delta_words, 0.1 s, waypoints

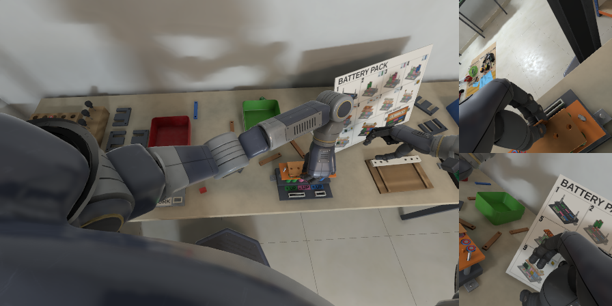R 465 565 313, -33 94 8, -47 -23 85, 40, tips 15 19 124, 23 74 125, 6 74 125, -10 40 66, -22 39 59. L 244 605 244, 1 100 8, 3 -8 100, 0, tips 15 -39 124, 24 -53 125, 7 -52 125, -10 -43 55, -22 -42 51. Base. Head 22 62. Camera 1557, 0 88 47, 100 0 0

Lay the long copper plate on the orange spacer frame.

R left 1 tipaway 0 open 1t500500500i500500500m500500500r500500500l500500500 L down 6 tipaway 1 ccw 1t501489496i499503499m499505498r500500500l501501501 B500501500 E500500
